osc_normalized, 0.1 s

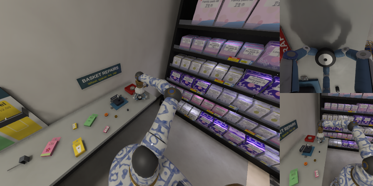R 460 -368 9, 1 -1 -100, -80 59 -1, 46, tips 0 -34 137, 26 15 132, -25 14 132. Base. Camera 0 91 650, 53 -53 -66, -71 -71 0

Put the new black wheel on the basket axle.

[0.000, 0.008, 0.121, 0.000, 0.000, 0.000, 0.57, 0.000, 0.000, 0.000, 0.000, 0.000, 0.000, 0.000, 0.000, 0.000, 0.000, 0.000, 0.000]
